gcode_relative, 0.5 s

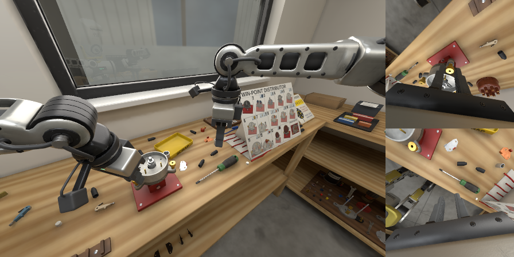R 400 -200 188, 0 0 -100, 85 -53 0, 25. L 387 50 127, 24 -20 -95, 57 82 -3, 25. Base. Head -18 31. Camera 126 -28 414, 82 -26 -51, -31 -95 0

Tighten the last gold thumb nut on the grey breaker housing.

T2 G91 G1 X0.0 Y0.2 Z0.0 A-5.7 B8.0 C28.9 S24.6
